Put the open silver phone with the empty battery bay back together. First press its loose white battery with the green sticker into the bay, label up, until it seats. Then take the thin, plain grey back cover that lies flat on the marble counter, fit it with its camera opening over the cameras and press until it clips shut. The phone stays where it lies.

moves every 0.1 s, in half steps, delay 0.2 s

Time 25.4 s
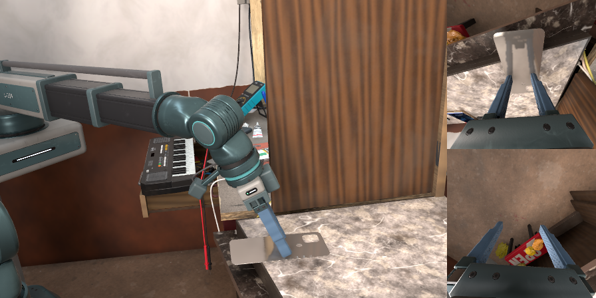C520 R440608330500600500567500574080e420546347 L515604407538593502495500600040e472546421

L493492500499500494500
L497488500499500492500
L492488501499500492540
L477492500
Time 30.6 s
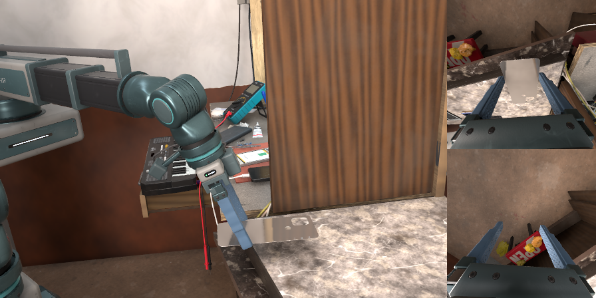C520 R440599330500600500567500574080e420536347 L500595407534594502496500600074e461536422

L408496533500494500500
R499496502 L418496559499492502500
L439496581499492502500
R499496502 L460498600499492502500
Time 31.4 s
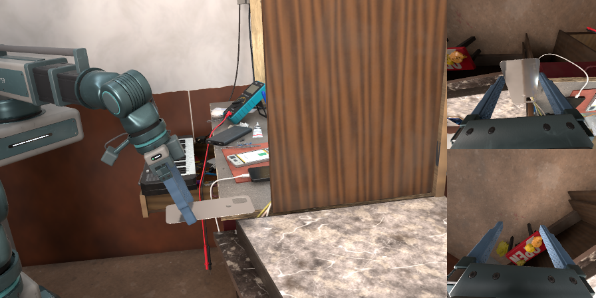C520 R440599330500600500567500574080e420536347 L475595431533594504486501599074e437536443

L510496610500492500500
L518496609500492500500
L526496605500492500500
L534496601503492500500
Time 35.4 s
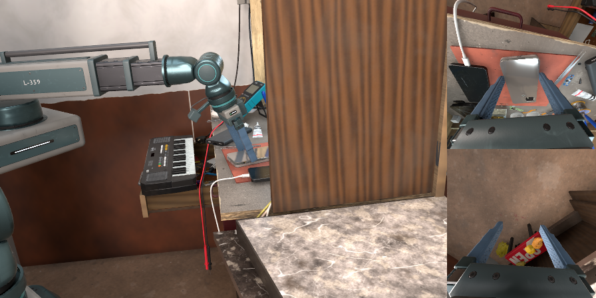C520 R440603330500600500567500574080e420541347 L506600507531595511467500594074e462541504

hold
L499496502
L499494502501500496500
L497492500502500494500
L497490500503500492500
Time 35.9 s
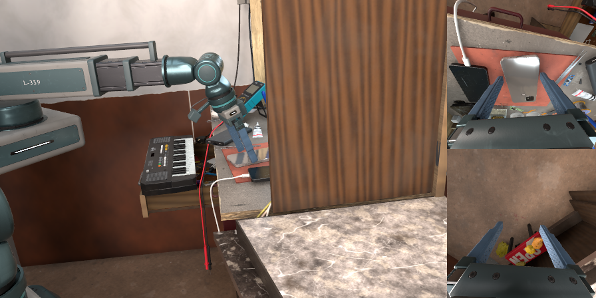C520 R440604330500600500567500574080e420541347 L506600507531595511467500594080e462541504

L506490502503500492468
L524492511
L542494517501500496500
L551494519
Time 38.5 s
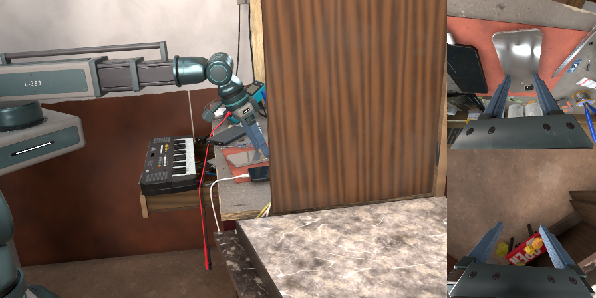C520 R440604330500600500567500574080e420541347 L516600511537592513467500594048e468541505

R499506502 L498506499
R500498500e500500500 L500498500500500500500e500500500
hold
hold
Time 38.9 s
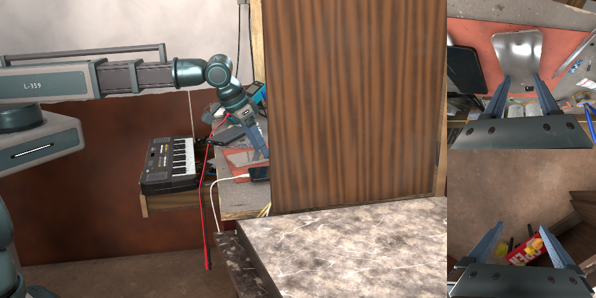C520 R440606330500600500567499574080e420543347 L516600511538591513467500594048e468543505

R499498502
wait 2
R499492502 L500494500
R499480502e500482500 L500482500e503482502
R499462502e500466500 L499462502e502466501
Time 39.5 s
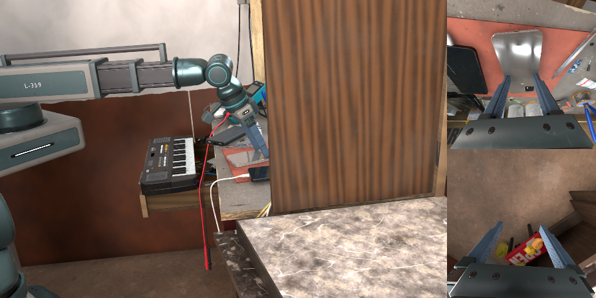C520 R440605330500600500567500574080e420542347 L516600511538592513467500594048e468542505

R497446500e500456500 L499446502e497456500
R497436500e501452498 L499436502e494452498
R498436499e501452498 L500436500e492452497
R500438500e501454498 L497440500e496454499
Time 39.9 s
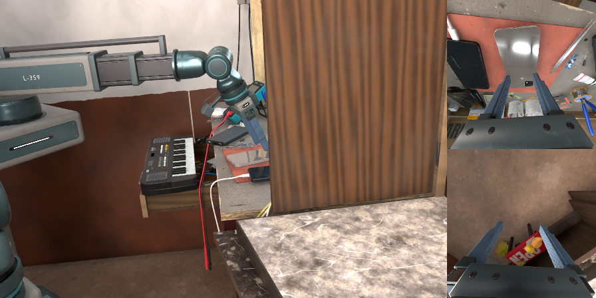C520 R440599330500600500567500574080e420537347 L516594511538592513467500594048e468537505

R500440500e501454498 L497444500e500454500
R499448502e500454500 L497452500e506454502
R497466500e500470500 L499470502e507470500
hold
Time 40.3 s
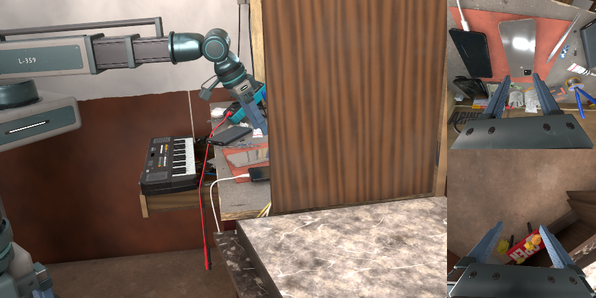C520 R440589330500600500567500574080e420526347 L516584511539591513467500594048e468526505

hold
hold
L497496500
L497496500500500500532
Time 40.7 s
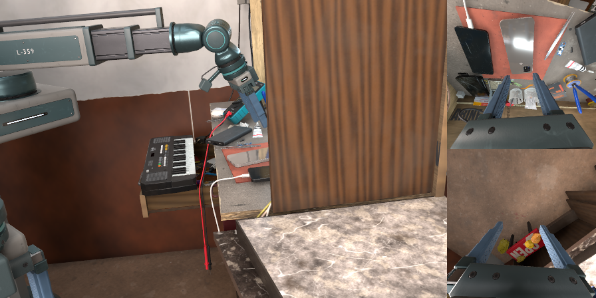C520 R440585330500600500567500574080e420523347 L516580511537592513467500594048e468523505

L488498496499500502500
L473500492498500503500
L455502486498500506500
L442504481497500508500
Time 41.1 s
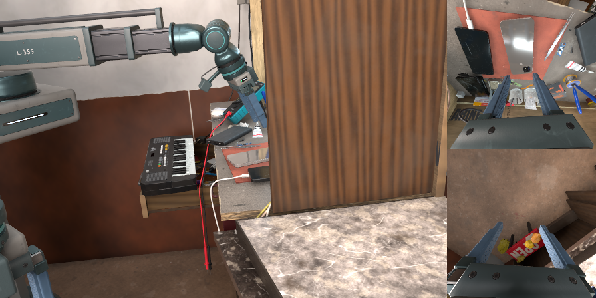C520 R440585330500600500567500574080e420523347 L516581511537592513467500594048e468523505

L443504482497500508500
L452502487498500506500
L472500491499500504500
L488498496
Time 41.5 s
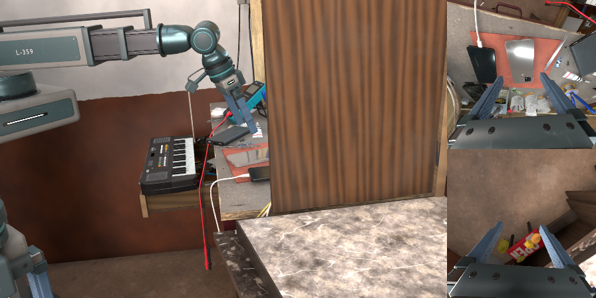C520 R440585330500600500567500574080e420523347 L506582507532594511467500594080e461523503

hold
hold
hold
hold
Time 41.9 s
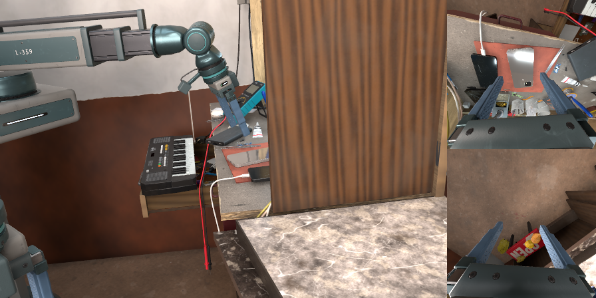C520 R440585330500600500567500574080e420523347 L502582506531595511467500594080e458523503

hold
hold
hold
hold
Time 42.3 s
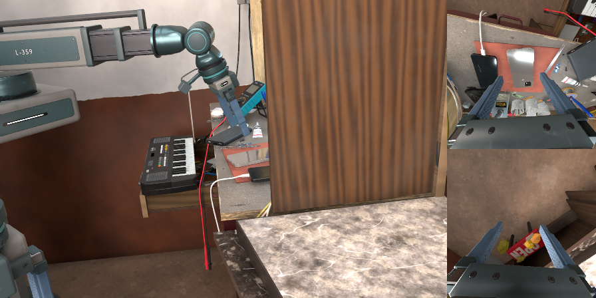C520 R440585330500600500567500574080e420523347 L502582506531595511467500594080e458523503

hold
hold
hold
hold
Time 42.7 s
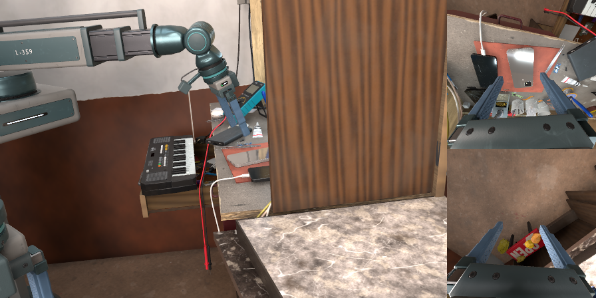C520 R440585330500600500567500574080e420523347 L502582506531595511467500594080e459523503

done
